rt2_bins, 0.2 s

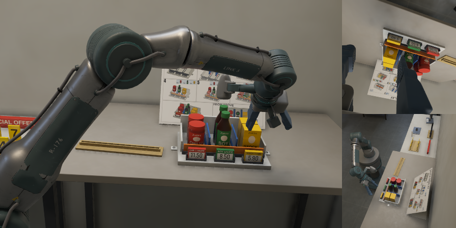R 67 -694 169, 50 -31 -81, 53 85 0, 90. Base. Camera -615 10 581, 78 -49 -38, -51 -86 5

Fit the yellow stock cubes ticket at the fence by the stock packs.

0 121 132 135 128 128 128 0 128 128 128
